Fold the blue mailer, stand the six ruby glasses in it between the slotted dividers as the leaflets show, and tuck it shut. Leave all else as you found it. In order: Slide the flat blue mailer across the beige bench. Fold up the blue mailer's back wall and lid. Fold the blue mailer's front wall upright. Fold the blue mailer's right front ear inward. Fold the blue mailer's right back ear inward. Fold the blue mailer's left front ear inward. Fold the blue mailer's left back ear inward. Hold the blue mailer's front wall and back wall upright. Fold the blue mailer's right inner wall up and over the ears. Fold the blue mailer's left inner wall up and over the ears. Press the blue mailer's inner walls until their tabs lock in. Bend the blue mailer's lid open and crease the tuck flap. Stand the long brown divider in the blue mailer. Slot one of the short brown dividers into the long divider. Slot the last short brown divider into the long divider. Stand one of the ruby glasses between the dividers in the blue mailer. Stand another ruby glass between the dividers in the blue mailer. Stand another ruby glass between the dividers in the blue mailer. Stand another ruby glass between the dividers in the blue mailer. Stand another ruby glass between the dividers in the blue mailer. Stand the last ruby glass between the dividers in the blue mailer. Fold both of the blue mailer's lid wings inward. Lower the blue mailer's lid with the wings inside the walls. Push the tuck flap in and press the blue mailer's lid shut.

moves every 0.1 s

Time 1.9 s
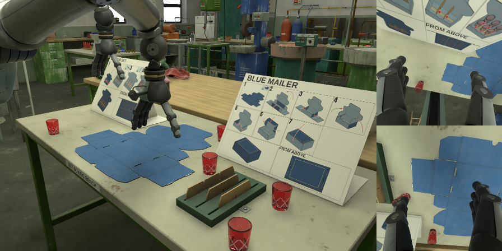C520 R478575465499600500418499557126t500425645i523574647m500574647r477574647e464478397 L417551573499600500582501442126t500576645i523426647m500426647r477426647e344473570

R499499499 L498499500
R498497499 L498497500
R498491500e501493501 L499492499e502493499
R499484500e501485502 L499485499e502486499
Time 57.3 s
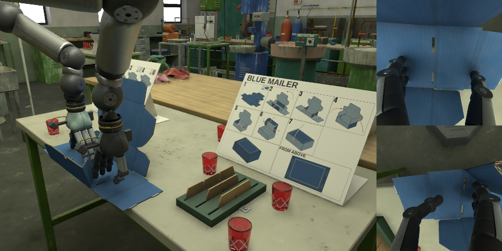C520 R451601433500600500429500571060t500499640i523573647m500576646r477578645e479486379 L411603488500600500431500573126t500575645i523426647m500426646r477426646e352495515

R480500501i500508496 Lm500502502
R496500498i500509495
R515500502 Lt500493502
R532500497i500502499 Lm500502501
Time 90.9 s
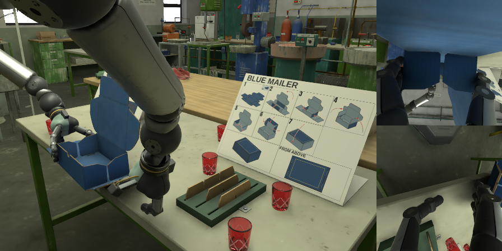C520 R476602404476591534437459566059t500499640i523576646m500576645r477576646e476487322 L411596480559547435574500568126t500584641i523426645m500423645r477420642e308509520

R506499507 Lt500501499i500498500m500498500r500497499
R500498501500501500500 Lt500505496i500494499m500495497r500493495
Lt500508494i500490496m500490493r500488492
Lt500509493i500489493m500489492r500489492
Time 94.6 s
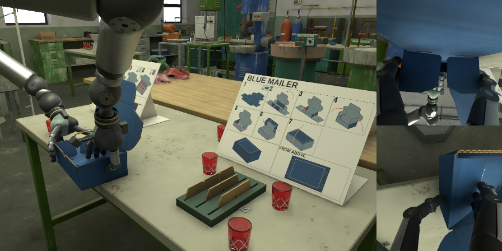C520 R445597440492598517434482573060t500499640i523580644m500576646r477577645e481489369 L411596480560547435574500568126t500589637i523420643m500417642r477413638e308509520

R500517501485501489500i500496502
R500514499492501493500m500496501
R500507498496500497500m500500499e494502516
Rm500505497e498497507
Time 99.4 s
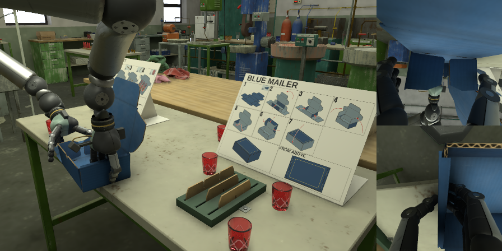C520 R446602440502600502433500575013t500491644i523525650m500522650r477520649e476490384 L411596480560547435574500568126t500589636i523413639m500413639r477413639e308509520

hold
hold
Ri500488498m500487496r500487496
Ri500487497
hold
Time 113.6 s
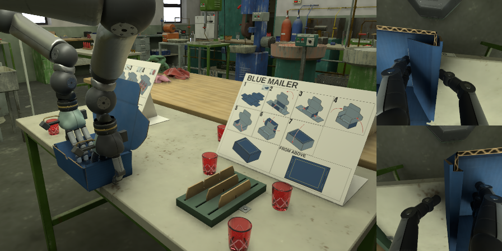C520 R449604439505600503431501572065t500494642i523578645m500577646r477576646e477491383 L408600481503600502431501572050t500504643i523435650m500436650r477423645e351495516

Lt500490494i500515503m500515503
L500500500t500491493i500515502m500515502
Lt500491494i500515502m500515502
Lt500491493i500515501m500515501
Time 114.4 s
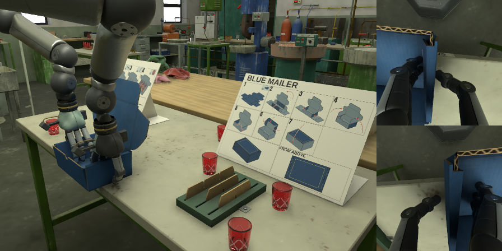C520 R449604439505600503431501572065t500494642i523578645m500577647r477576646e477491383 L408600482503600502431500572024t500500639i523458653m500458653r477423645e351495516

Lt500504504i500504499m500503499r500511503
Lr500514504
Lt500502504i500506500m500505500r500514504
Li500503499m500502499r500514503
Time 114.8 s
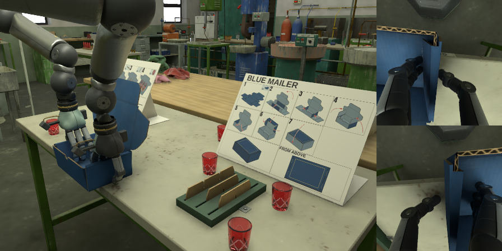C520 R449604439505600503431501572065t500494642i523578645m500577646r477576646e477491383 L408600481503600502431501572029t500505643i523458652m500458652r477437649e351495516

Lt500498500r500514502
Lt500496497r500514501
Lr500514501
Lr500514501
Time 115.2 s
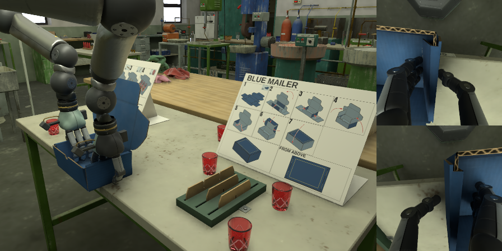C520 R449604439505600503431501572065t500494642i523578645m500577646r477576646e477491383 L408600482503600502431500572028t500504643i523458651m500458651r477453651e351495516

Lm500502499r500514499
hold
Lr500514499
Lr500514499
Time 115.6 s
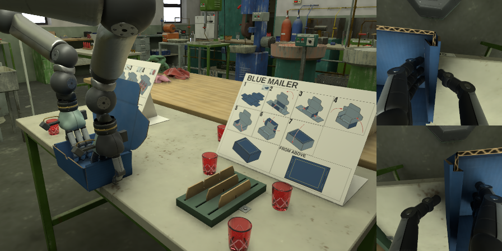C520 R449604439505600503431501572065t500494642i523578645m500577646r477576646e477491383 L408600482503600502431500572025t500503643i523460651m500460651r477463650e351495516

Lr500514498
Li500511499m500512499r500514498
Li500514499m500514499
Li500514498m500514498
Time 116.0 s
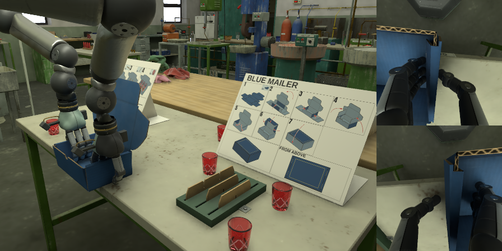C520 R449604439505600503431501572065t500494642i523578645m500577646r477576646e477491383 L409600481503600502431501573020t500504643i523466651m500466650r477467650e351495516

Lt500496498i500514498m500514498r500511498
Li500514498m500514498r500508499
Li500514497m500514497
Li500514497m500514497
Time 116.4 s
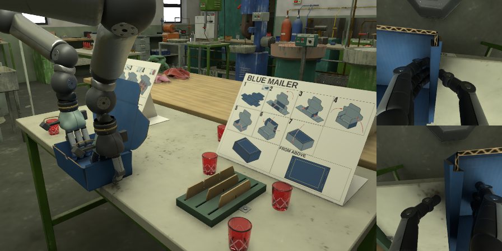C520 R449604439504600503431501572065t500494642i523578645m500577646r477576646e477491383 L409600481503600502431501572011t500504643i523475650m500475650r477474650e351495515

Li500514496m500513496
Li500513496m500513496
Li500513496m500513496r500502500
Li500513496m500513496
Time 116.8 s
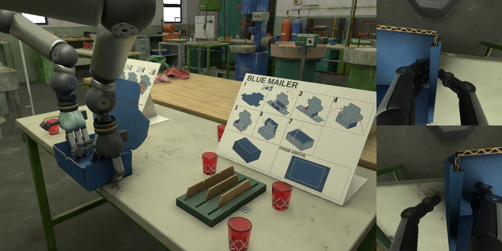C520 R449604439504600503431501572065t500494642i523578645m500577646r477576646e477491383 L409600481503600502431501572005t500504643i523482648m500482648r477477649e351495515

hold
hold
R501502497
R501496498
R501491500t500498502m500503498r500501499
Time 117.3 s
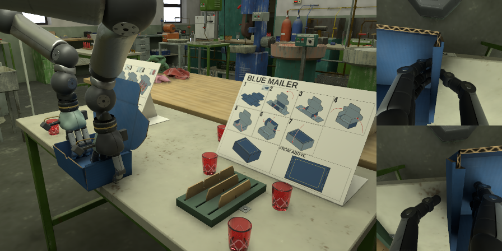C520 R449603439506600500431504572063t500494642i523574646m500575647r477574647e476491384 L409600482503600502431501572004t500505643i523484648m500483648r477478649e351495516

R500488500i500494503m500505497
R499491500m500505497
R499496499i500498501m500500499
Ri500499500m500497501
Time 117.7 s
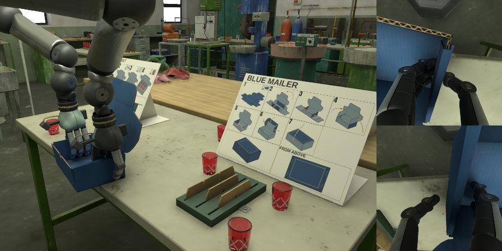C520 R449600439508600499431507573068t500492644i523570648m500577645r477576646e476489386 L408600482503600502431500572005t500506643i523486647m500483648r477478649e351495516

hold
hold
B507500500
B518500500
B530500500
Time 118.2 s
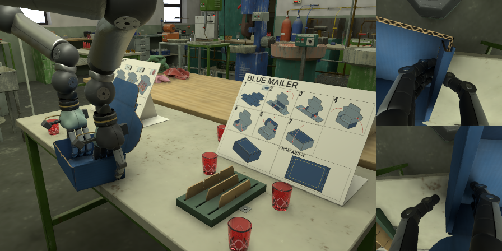C520 R451599441509600499431507572067t500492644i523569648m500576646r477576645e478489389 L410599483503600503431500572005t500506643i523487647m500483648r477478649e353495518

L502502502500500501500 B539500500
B544500500
B544500500
B539500500
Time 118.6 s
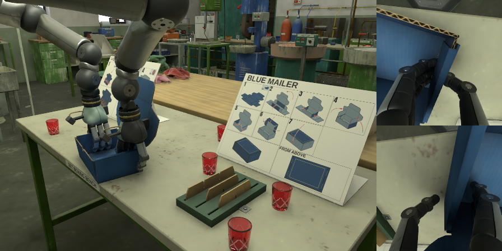C520 R465601454508600498431507573067t500492644i523570648m500576646r477576645e491489401 L424600497502600502431500572005t500506643i523488647m500483648r477477650e367495530

B531500500
B519500500
hold
hold
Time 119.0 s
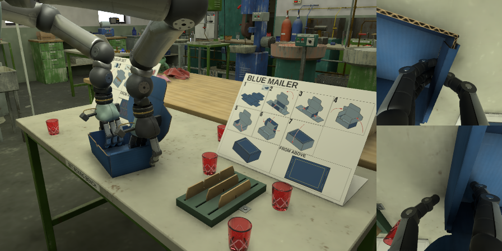C520 R472600461508600498432507573067t500492644i523570648m500576646r477576645e498489407 L431600503502600502431500572005t500506643i523488647m500483648r477477650e373495537

hold
hold
hold
hold
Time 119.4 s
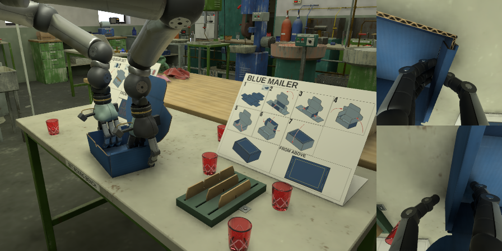C520 R471600460508600499431507572067t500492644i523570648m500576646r477576645e498489407 L430600503502600503431500572005t500506643i523488647m500484648r477477650e373495536

hold
hold
hold
L499499499500498500500
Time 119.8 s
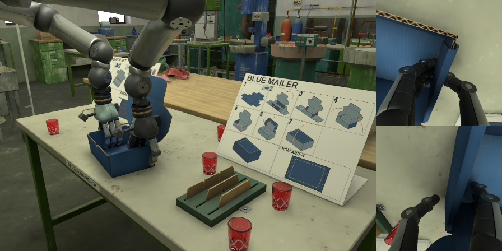C520 R471600460508600499431507573067t500492644i523570648m500576646r477576645e498489407 L430600503502600503431500572005t500506643i523488647m500483648r477477650e373495537

L499499500500496500500
L499499500500494500500
L499499499500493500500
L499498499500492500500
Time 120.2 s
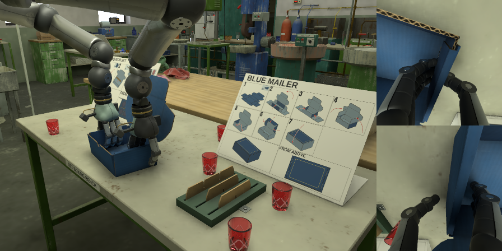C520 R471600460508600499431507573067t500492644i523570648m500576646r477576645e498489407 L430600503502600503426500568005t500506643i523488647m500483648r477477650e373496536

L499498499500492500500
L499499499500493500500
L499499499500495500500
hold
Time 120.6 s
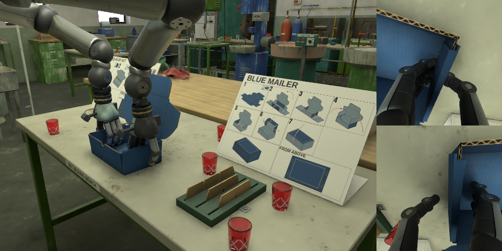C520 R471600460508600499431507573067t500492644i523570648m500576646r477576645e498489407 L430600503502600503419500559005t500506643i523488647m500483648r477477650e373496536

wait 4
L499500500
hold
hold
L499499500
hold
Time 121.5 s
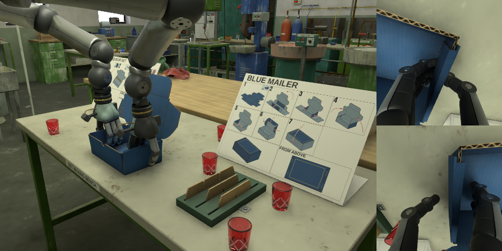C520 R471600460508600499431507573067t500492644i523570648m500576646r477576645e498489407 L430600503502600503419500558005t500506643i523488647m500483648r477477650e373497536

hold
Lt500504502i500497501m500501500r500494501
Lt500527508i500482504m500480504r500477502
Lt500550508i500455504m500464505r500466501
Lt500559502i500446500m500456501r500462498
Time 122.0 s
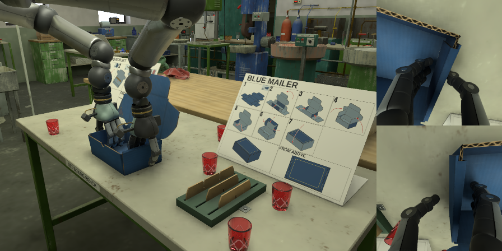C520 R471600460508600499431507573067t500492644i523570648m500576646r477576645e498489407 L430600503502600503419500558040t500525651i523471651m500468652r477459652e373497536

Lt500551495i500463498m500463497r500472496
Lt500531492i500475494m500473494r500480495
Lt500516494
Lr500494498
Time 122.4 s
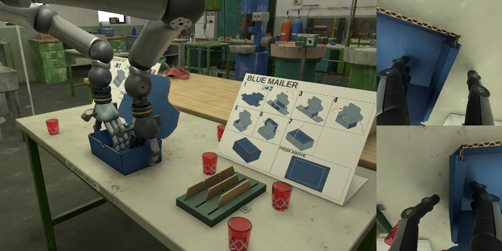C520 R471600460508600499431507573067t500492644i523570648m500576646r477576645e498489407 L430600503502600503419500558126t500572647i523429648m500429648r477429648e373497536

R499498499t500484502i500481501m500479503r500480503 L499499500500501500500
R498495499501500501500t500465501i500478499m500469501r500469501 L498500501500504500500
R498495499t500465501i500486499m500476500r500476500
R499497499501500500500t500466499i500497497m500493498r500492498
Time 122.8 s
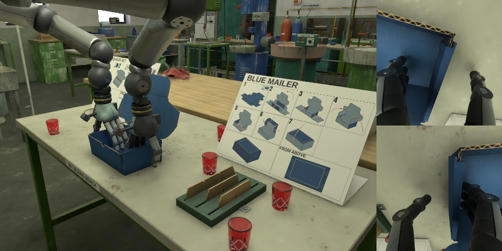C520 R471599460507600499431506573064t500468646i523550648m500550648r477550647e498489406 L430600503502600503421500561126t500575645i523427647m500426647r477427647e372496537

Rt500475499i500505499m500506499r500505499
R500499500t500480499i500508499m500510500r500510500
R499499499t500484499i500511500m500511500r500512500
Rt500486499i500512500m500511500r500512500
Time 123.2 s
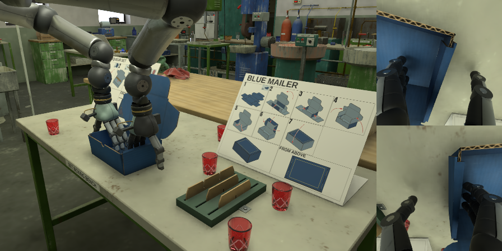C520 R471599460508600500431505573099t500442645i523558647m500558647r477558647e498488406 L430600503502600503421500561126t500576645i523427647m500426647r477427647e372496537

R499494499502500501500t500489500i500510500m500511500r500512500 L499500501499505500500
R498488499504500503500t500487500i500508500r500510500 L498500502498511501500
R499477497504500503500t500491501i500509500m500509500 L498505502498512502500
R501466493504501502500t500495500r500505500 L498512502499509501500
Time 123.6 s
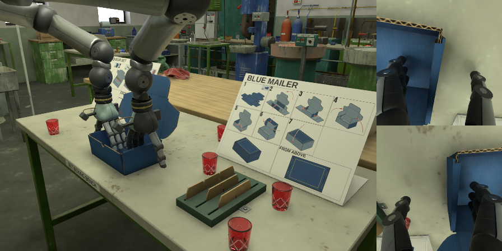C520 R471593459505600504431500573125t500427646i523571647m500570647r477571647e500486401 L429601504500600500429500571126t500576645i523427647m500426647r477427647e372496537

R506464487499501499500t500497500 L498513500500505500500
R511467483492501494500t500498499e500471507 L499511500
R513476484488501491500e494468523 L498511500m500501500
R513484486487501490500e490471530
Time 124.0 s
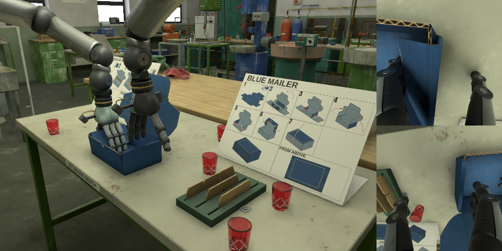C520 R475580453512599497433510573126t500425645i523574647m500574647r477575647e501474401 L429603504502600499432502573126t500577645i523425646m500425646r477426646e371497537

R509492491491501493500e491481523 Li500501501
R504497497
R501499499 L498510499
R500499499499500500500 Lt500498500m500502500
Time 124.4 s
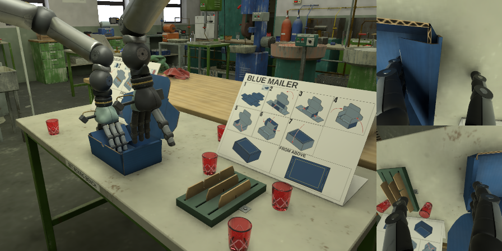C520 R477578450518598489434520573126t500424645i523574647m500574647r477574647e499469406 L429603504502600499432502574126t500577645i523425646m500425646r477426646e371498537

Lt500498501m500502501
Li500502501m500502501
R500505500e499499503
R501511500e497497507 Lt500497501m500503501
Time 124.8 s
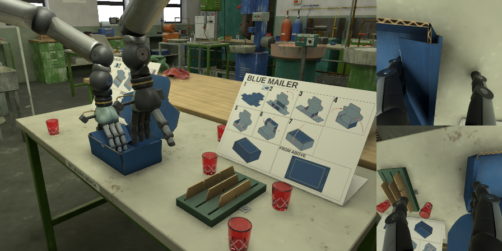C520 R477579450518598488434521572126t500424645i523574647m500574647r477574647e498469407 L429603504502600499432502574126t500577644i523425646m500425646r477426646e371497537

R501514500e498500506 Lt500497501
R500515500e498505506
R500514500e499508504 Lt500496502
R501516499i500499500
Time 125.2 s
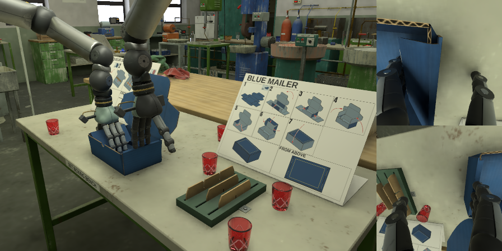C520 R478583450516598490434518573126t500424645i523574647m500574647r477574647e498469408 L429603504502600499432502574126t500577644i523425646m500425646r477426646e371497537

R501516499m500500499 Li500503501m500503502
hold
hold
Lt500495502m500504501
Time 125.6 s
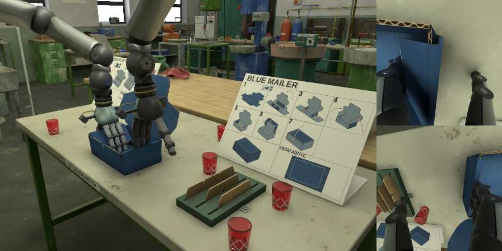C520 R478584450513599492433515573126t500424645i523574646m500574646r477574647e499470405 L429603504502600499432502574126t500577644i523426646m500425647r477426647e371498537

hold
Ri500499501 L499505499i500503502r500500501
L499497499m500504502
L500490499502500501500
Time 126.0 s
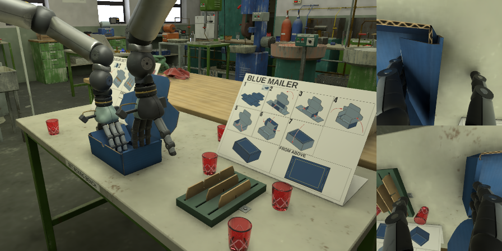C520 R478584451513599493433514573126t500424645i523574646m500574646r477574647e500470404 L429603504502600499432502573126t500576645i523426647m500426646r477426647e371497537

L501484500502500500500m500502501
Rm500500501 L501486500t500501500i500500499m500498500r500501500
Ri500497502 L499494500t500503499i500499499m500497499
Rr500499500 Lr500501499
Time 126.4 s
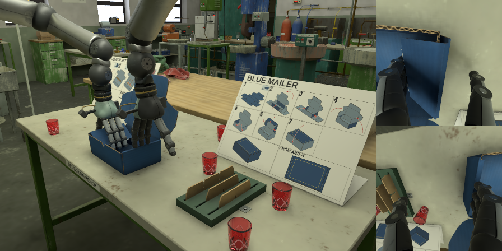C520 R478584451513599493433514573126t500424645i523576645m500576646r477575646e499470405 L430598504502600501432500573126t500574646i523427647m500427647r477426647e371495537

Ri500496503r500498500
Ri500495503m500498502 Li500499500
hold
Ri500494503m500497502r500498501
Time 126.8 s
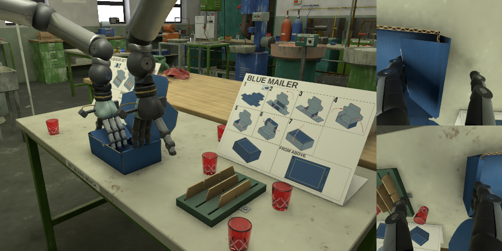C520 R478584451513599493433514573126t500424645i523576646m500576647r477575646e499470405 L430598504501600501432500573126t500575645i523426647m500426647r477426646e372495537

Ri500494503r500498501 L500501501
Ri500493503m500496501
Rr500498501 Lr500501501
L500500500
